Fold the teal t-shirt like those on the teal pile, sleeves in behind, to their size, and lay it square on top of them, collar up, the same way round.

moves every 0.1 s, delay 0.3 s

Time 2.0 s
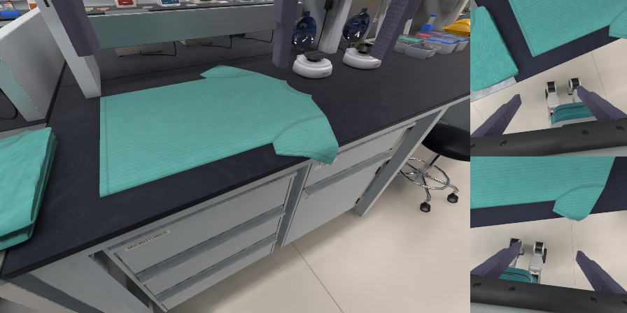C542 R534521325500600500597500522128e591475281 L457512296500600500597500523128e417470238 E488542

hold
E509501
E533502
E566504
E598507
E623508
E634509
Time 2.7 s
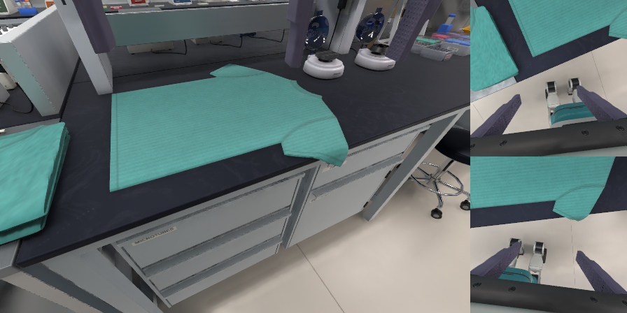C542 R544521321500600500599500511128e595475270 L465512301500600500599500511128e418469248 E495542

E631509
E614508
E584506
hold
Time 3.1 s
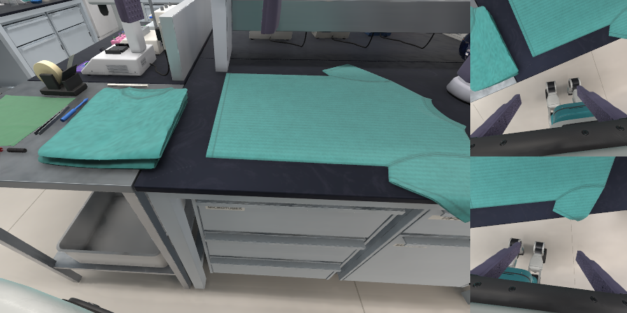C545 R587520283500600500587500451128e599474211 L510511312500600500587500451128e441469296 E530545

hold
hold
hold
hold
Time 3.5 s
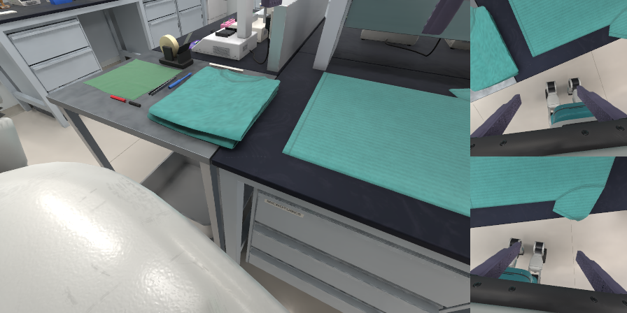C546 R595520264500600500574500433128e591474192 L527511309500600500575500434128e456469309 E543546

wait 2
E497496
E483476
E460445
E436412
E420392
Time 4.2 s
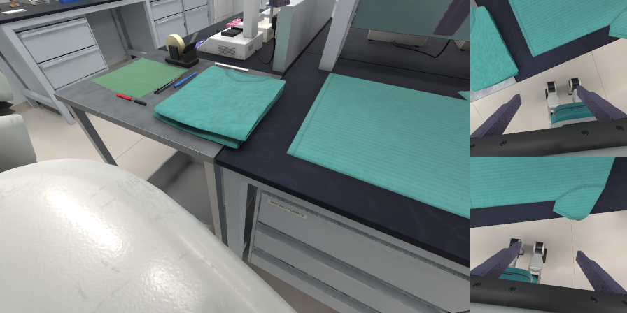C545 R595520264500600500574500433128e591474192 L527511309500600500575500434128e456469308 E542545

E418390
E431407
E456440
hold
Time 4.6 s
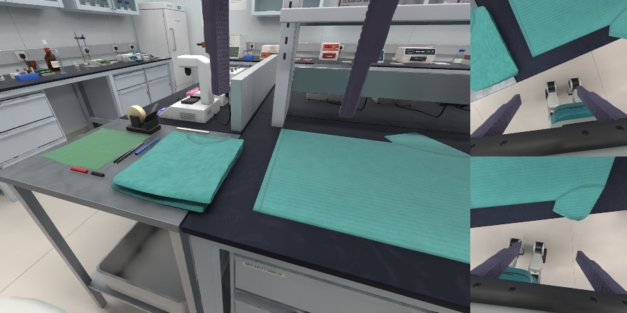C524 R584526284500600500590500456128e600480214 L506517310500600500590500456128e438475290 E527524

hold
hold
hold
hold
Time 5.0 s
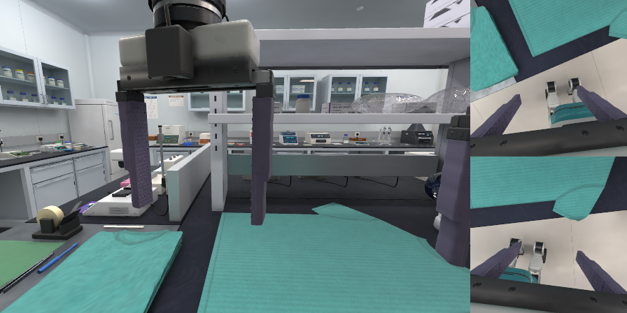C509 R573531298500600500597500474128e602485232 L491522308500600500597500474128e428480275 E516509

hold
E499501
E491517
E475545
E456577
E444599
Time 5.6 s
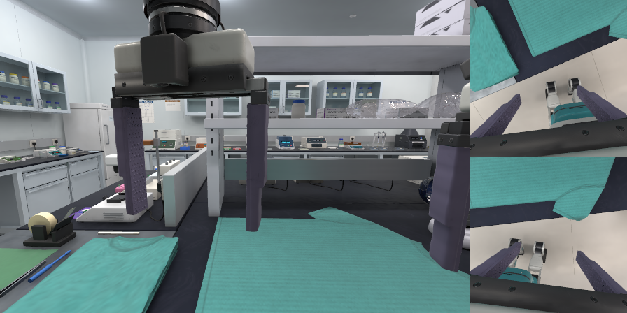C509 R572531299500600500597500475128e602485233 L490522308500600500597500476128e428479274 E515509

E442603
E453585
E471552
hold
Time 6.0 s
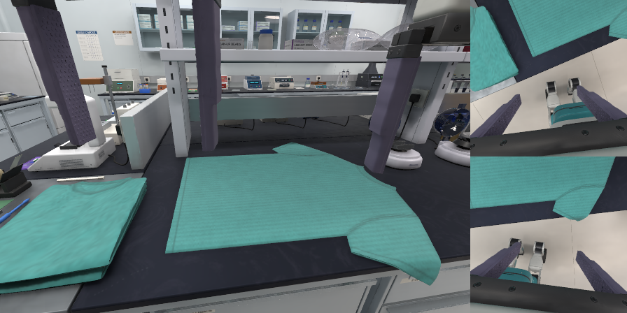C531 R556524313500600500600500496128e600478255 L475515305500600500600500496128e421473259 E503531

hold
hold
hold
hold
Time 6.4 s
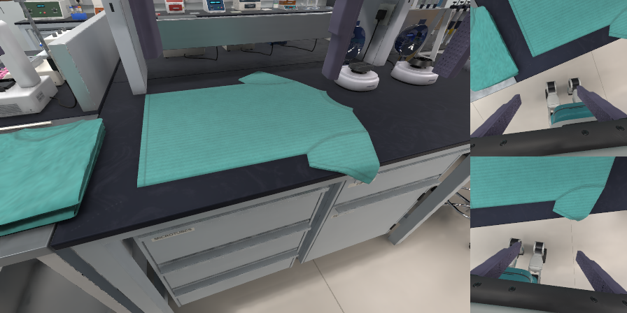C541 R548521319500600500600500506128e597475266 L468512303500600500600500506128e419470252 E497541

hold
R513514512503497501460e519515508 L496517513503497501460e489509510
R526528525507495502460e535530514 L491533525507495502460e480517519
R531534530507494502460e536531510 L491539530507494502460e478520521
R529532527507494502500e528525503 L491537528507494501500e482518517
R526530525508495501500 L491536526508495501460
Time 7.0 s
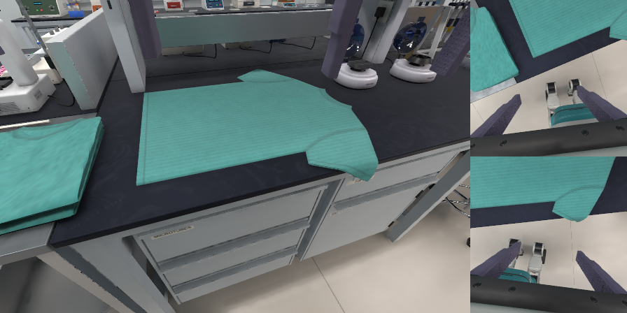C541 R554527324498600505599501510128e605482269 L466519308498600505599501510128e414473256 E497541

R525530523507495501460 L491535524507495501462
R523529522507495501464 L493534522507496501500
R520529520506496500500 L493534521506496501500
R518527517506497500500e517524501 L494532518506496501500e496505505
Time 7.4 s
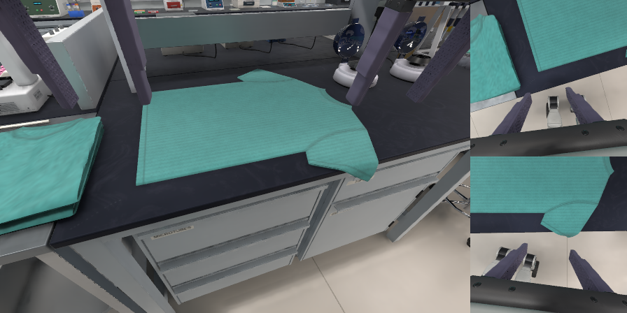C541 R564540335495599514598502518088e616492270 L462534318496599514598502518061e408480262 E497541

R516527516505497501500e516523500 L494531516505497501500e497504504
R514526514505497501500 L496530513505498500500e497506505
R510525511504498500500 L496530511504498500500e498506506
R508524509504498500500 L497528509504498500500
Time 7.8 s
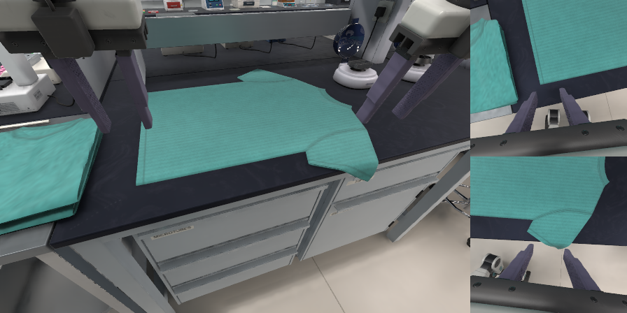C541 R573552343493597522597502524052e623502270 L459549327493597522597502524052e406483264 E497541

R507524508504498500500 L498527508503498500500
R507524507503499500500 L498526507503498500500
R506523506503499501500 L498526507503499501500
R505522506503499501500e507517499 L498525506503499501500
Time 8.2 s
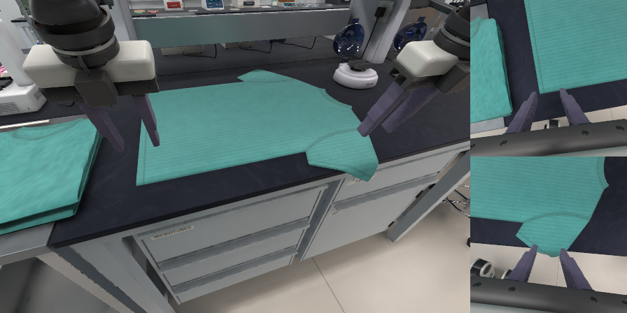C541 R577565348491596528596500528052e627509269 L457563332491596528596500528052e405486267 E497541

R504521505502499500500e506516500 L499523504502499500500e495514511
R502520503502499500500e504511500 L499522503502499500500
R501518502 L499521502
R501511501 L500512501
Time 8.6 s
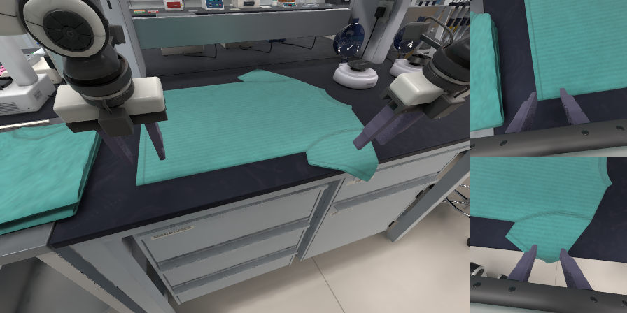C541 R579574351490595531596500529052e630515269 L457573335490594531596501529052e405490272 E497541

R500504500 L500504501
hold
hold
R501501500 L500501500
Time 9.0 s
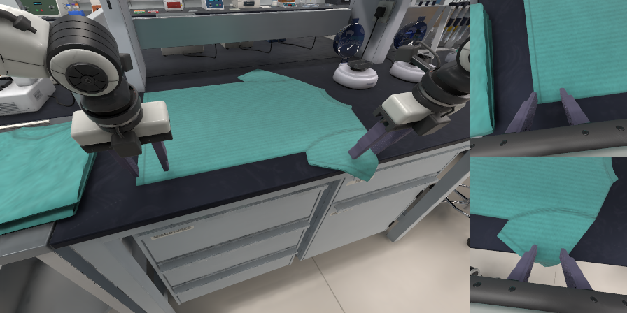C541 R580580351490594532595500530052e631517269 L456580335490594532595500530052e405492274 E497541

R500503501 L500503500
R500506501 L500505500
R500507500 L500506500e496507504
R500507500 L500507500e494510505
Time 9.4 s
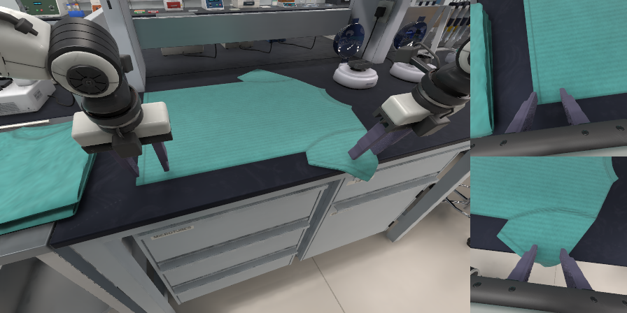C541 R580581352490594533595500530052e631517269 L456581335490594532595500530052e405492274 E497541

R500506500 L500507500e495509504
R500505500 L500505500
R500504500 L500504500
R500503500
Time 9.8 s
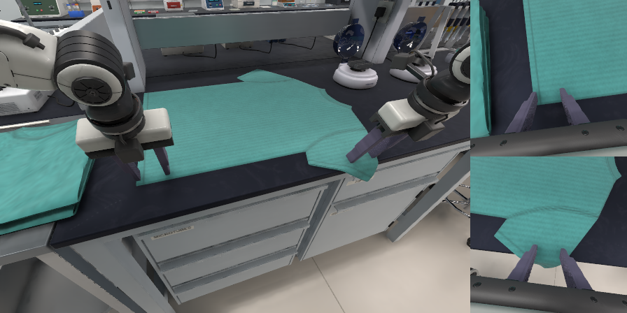C541 R580584352490594532595500530052e631518269 L456584335490594532595500530052e403496276 E497541

hold
hold
hold
hold
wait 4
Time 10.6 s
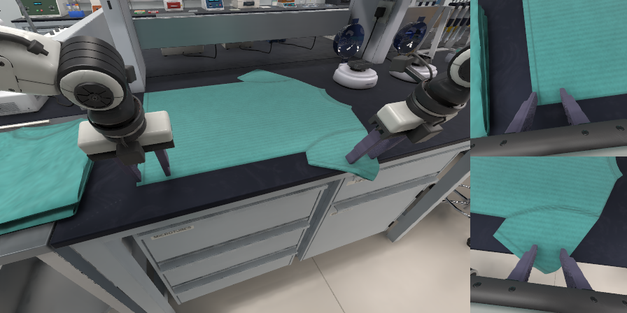C541 R580584352490594533595500530052e631518269 L456584336489594533595500530052e403496277 E497541

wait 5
R499503500500500500497 L501502500500500500497
R498503499 L502502500500500500496
R497503499 L504502501500500500508
R496503499499500500496 L504502501
R496502499499500500497 L504502501
R495502498 L504502502500500499497
R495502498500500500497 L505502502
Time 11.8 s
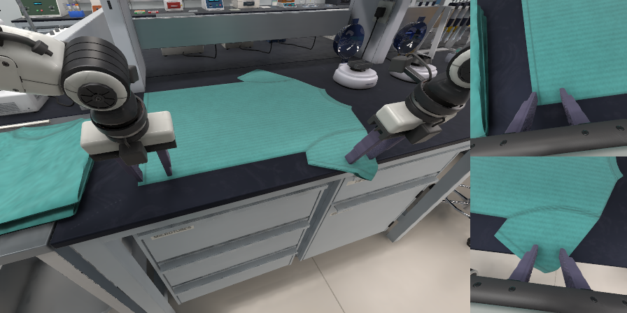C541 R579584352490594533595500530048e631518269 L458584336489594533595501530050e404496277 E497541

R495502499 L505501501
R496502499500500500497 L505501501499500500497
R496502499 L504502502
R497502499499500500497 L503501501500500500497
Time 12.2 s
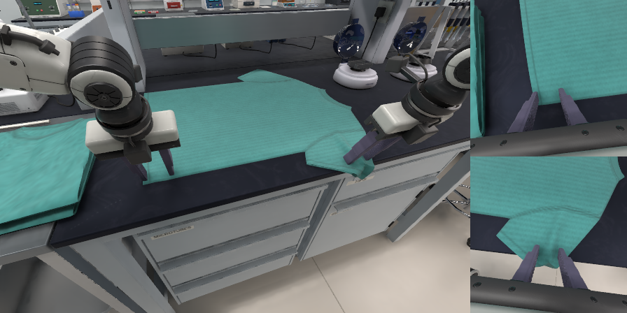C541 R577584351490594533595500530040e630518270 L460584336489594533595500530044e405496278 E497541

R497502499 L503501501
R498502499500500500497 L502501501500501500497
hold
R500502499500500500497 L500501500500500499497
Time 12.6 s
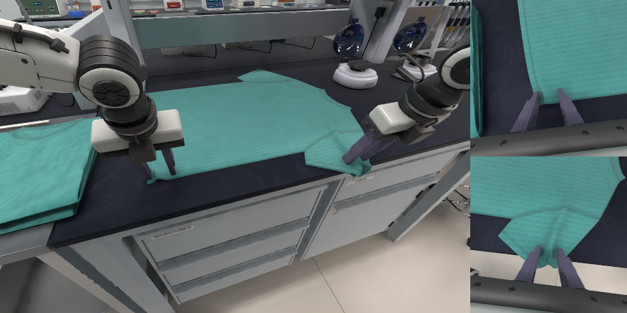C541 R575584351490594533595500530034e630517271 L461584337489594533595500530038e407496279 E497541

hold
R500502500499500500497 L500501500500500500497
hold
R500502500500500500497 L500501500500500500497
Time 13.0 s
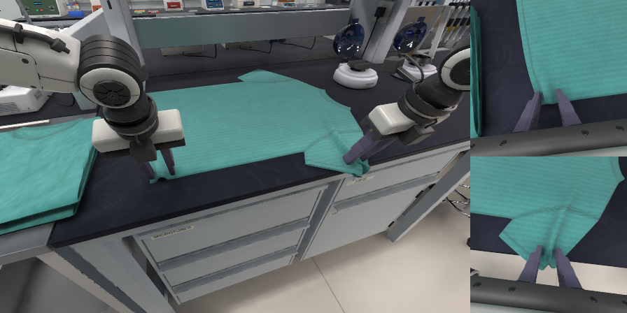C541 R575584350490594533595500530031e630518270 L461584337490594533595500530035e407496279 E497541

R500502500500500500500
R500502500500500500497 L500501500500500500497
hold
R500502499499500500497 L500501500500500500497
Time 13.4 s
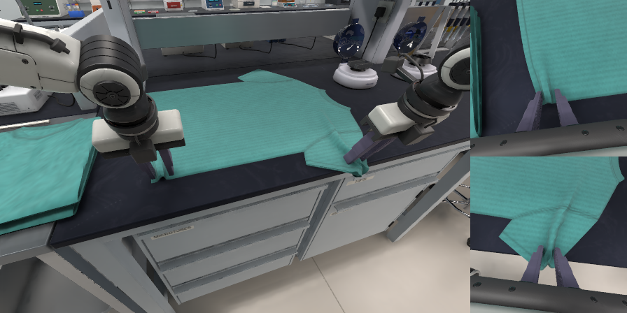C541 R575584351490594533595500530025e630518270 L461584337490594533595500530029e407496279 E497541

hold
R500502500500500500497 L500501500500500500497
hold
R500502500500500500497 L501501501500500500497
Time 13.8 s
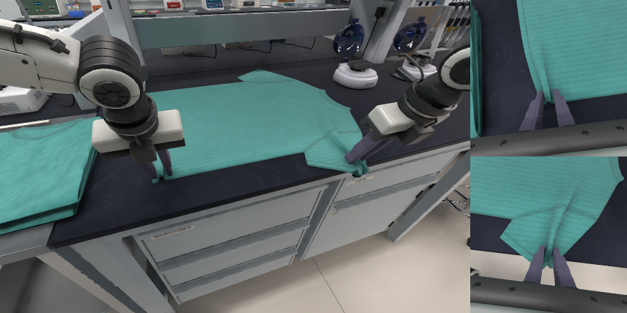C541 R575584350490594533595500530019e630517270 L461584337489594533595500530023e407496279 E497541

hold
R500502500499500500497 L500501500500500499497
hold
R500502500500500500497 L500501500500500500497
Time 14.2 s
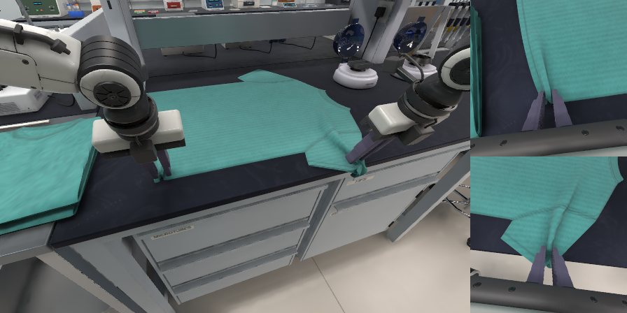C541 R575584351490594533595500530014e630518270 L461584337489594533595500530017e407496279 E497541

hold
R501502499500500500497 L500501501499500500497
hold
R500502500 L500501500500500500497
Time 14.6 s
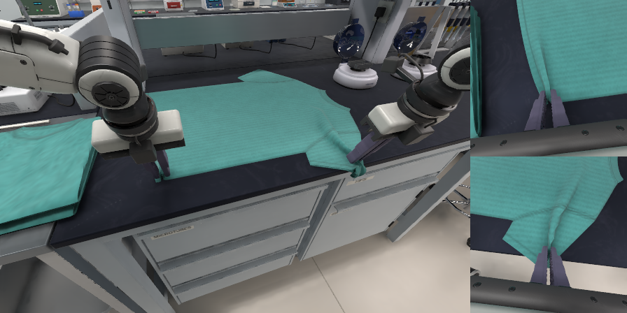C541 R575584351490594533595500530006e630518270 L461584337490594533595500530012e407496279 E497541

hold
hold
R500502500499500500508
hold
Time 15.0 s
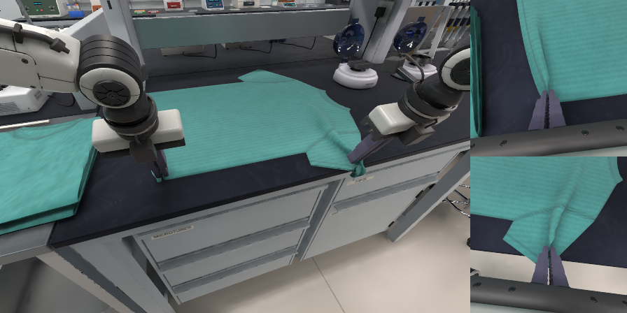C541 R575584351490594533595500530004e630518270 L461584337490594533595500530004e407496279 E497541

R500502500500500500504 L500501500500500500497
L501501501
R499501499 L502501501
R498501499 L502501501500500500504
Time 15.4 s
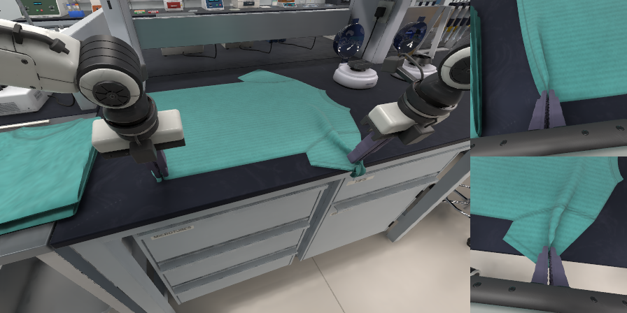C541 R575584351490594533595500530005e630518270 L461584337490594533595500530003e407496279 E497541

R498501499
L501501500
hold
hold
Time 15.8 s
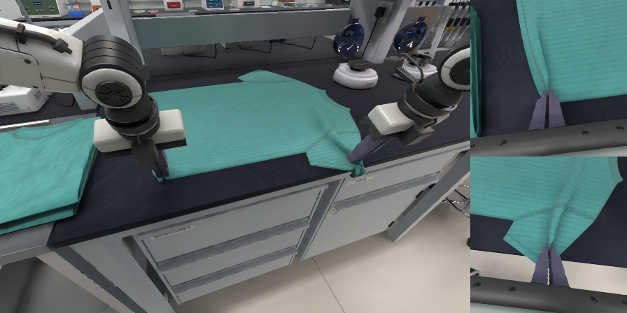C541 R575584350490594533595500530005e630518270 L461584337489594533595500530004e407496279 E497541

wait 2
R500495497499500500500 L501496498499500499500
R501490494498500499500 L501491494498500499500
R501488493498500499500 L500489492498500500500
R501490491497500499500 L500491491497500500500
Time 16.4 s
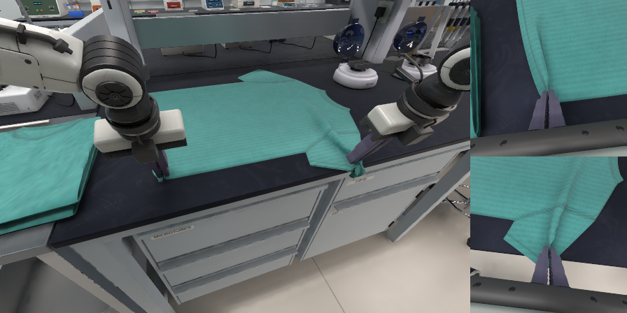C541 R575583349490594532595500530005e630517270 L462583337490594532595500530004e407496279 E497541

R502494489497500499500e500494496 L501494489497500499500
R502496487497500499500 L501496486496500499500
R501497484496500499500 L501498484496500499500
R501498482495500499500 L501498482496500499500e496497494
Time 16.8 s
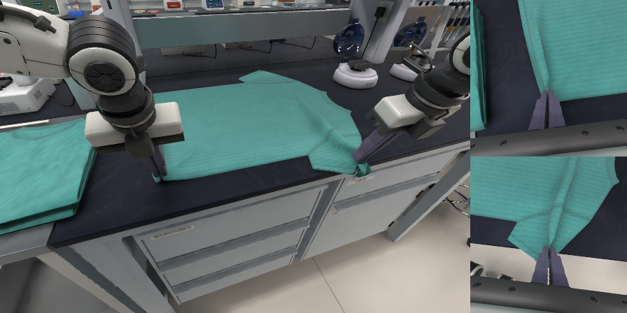C541 R575579345491595529595500530005e630515269 L462580332491595529595500530004e405495277 E497541

R501498479495500498500 L501498479495500499500e495496493
R501497478495500498500 L501498478495500499500e494498494
R501498478494500499500 L501499478495500498500e494500495
R501499478494500499500 L501500478494500498500e494500495
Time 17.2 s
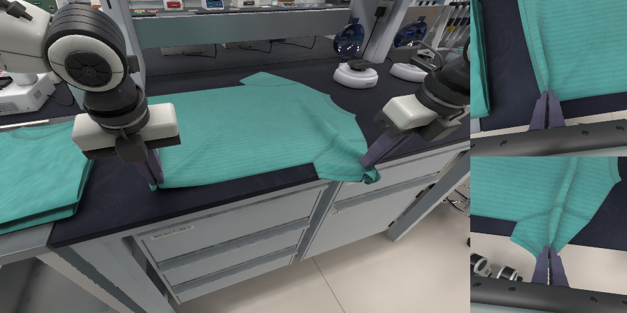C541 R576578338493597523595500530005e631515267 L463578324493597523595500530004e404493274 E497541

R501498478495500498500 L500499478495500499500
R501498479496500498500 L500499479495500499500
R501499480496499499500 L501499480495500499500
R501499481495500499500 L501499481496500499500
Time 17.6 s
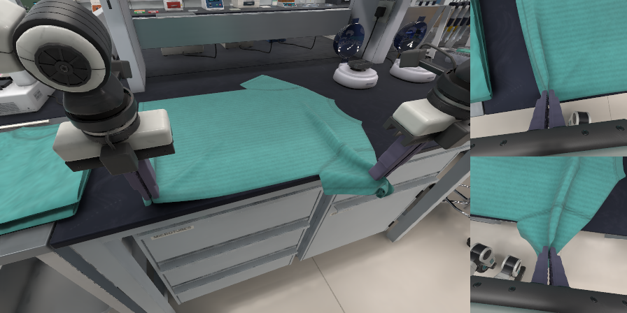C541 R577577327496599515595500530005e632515264 L463578314495599515595500530004e401493272 E497541

R501498481495500499500 L501499481496500499500
R501498481496500499500 L500499481496500499500
R501499481496500499500 L500499481496500499500
R501499481496500499500 L501498481496500499500
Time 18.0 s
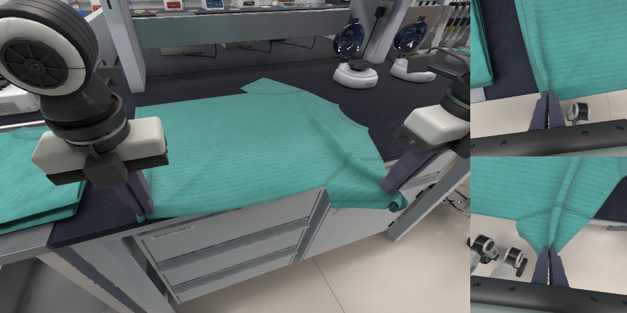C541 R577576319497600509595500530005e634516262 L464578306497599510595500530004e399494270 E497541

R500499481496500499500 L501499481496500499500e497498494
R500499482496500499500e502498494 L501499482496500499500
R500499482497500499500 L500499482496500499500
R501499483497500499500 L500499483497500499500
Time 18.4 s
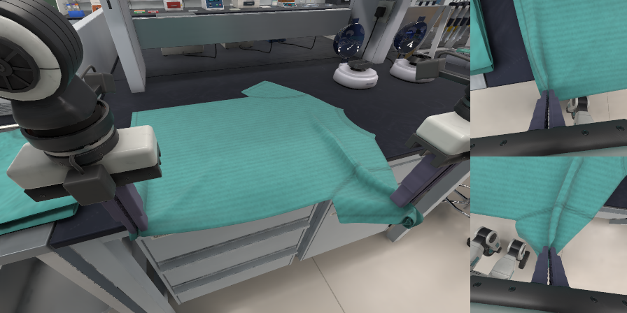C541 R578576311499600504595500530005e635518260 L464577298499600504595500530004e397493268 E497541

R501499489 L500500489
L500500497499500500500
L500500500
hold
